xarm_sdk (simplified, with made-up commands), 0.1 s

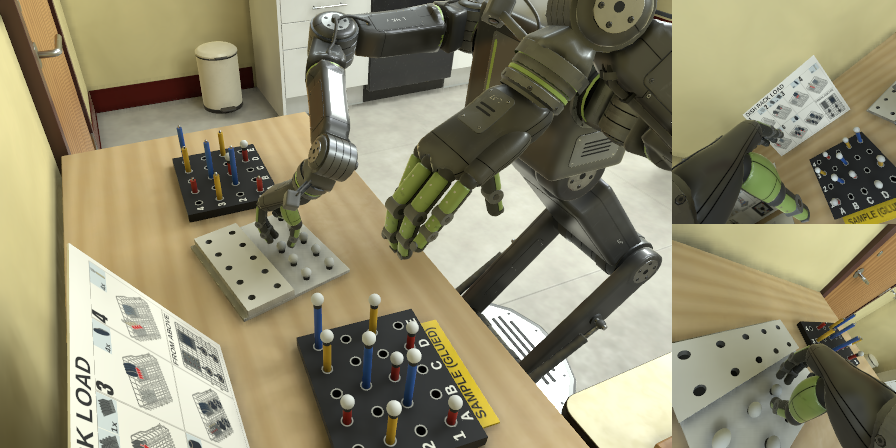R 541 -37 44, -1 0 -100, 65 -76 -1, 26, tips 15 26 125, 24 67 125, 6 67 125, -9 40 66, -21 39 59. L 477 370 359, 0 0 -100, -100 0 0, 96, tips 15 12 123, 21 -106 124, 4 -106 125, -13 -107 122, -28 -104 102. Base. Camera 737 717 678, -30 -73 -61, -93 38 0
right.set_servo_cartesian([540.5, -37.4, 43.6, -179.5, 0.4, 40.8])
right.set_gripper_position(229)
right.move_thumb(15.0, 26.3, 124.5)
right.move_index(23.6, 67.3, 125.0)
right.move_middle(5.8, 67.0, 125.0)
right.move_ring(-9.5, 40.4, 65.7)
right.move_little(-21.0, 39.3, 59.1)
left.set_servo_cartesian([477.1, 370.1, 359.4, 179.9, 0.0, -90.0])
left.set_gripper_position(850)
left.move_thumb(15.0, 12.0, 123.1)
left.move_index(21.1, -105.7, 124.2)
left.move_middle(4.0, -106.2, 125.3)
left.move_ring(-12.6, -106.9, 121.5)
left.move_little(-28.2, -104.4, 102.2)
base.move(0.0, 0.0, 0.0)

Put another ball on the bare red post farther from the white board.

right.set_servo_cartesian([539.6, -37.2, 30.5, -179.5, 0.4, 40.8])
right.move_index(23.6, 67.4, 125.0)
right.move_middle(5.8, 67.0, 124.9)
right.move_ring(-9.5, 40.4, 65.9)
right.move_little(-20.8, 39.3, 59.2)
left.set_servo_cartesian([477.3, 370.2, 359.3, 179.8, 0.1, -90.0])
base.move(-0.1, 0.0, 0.0)
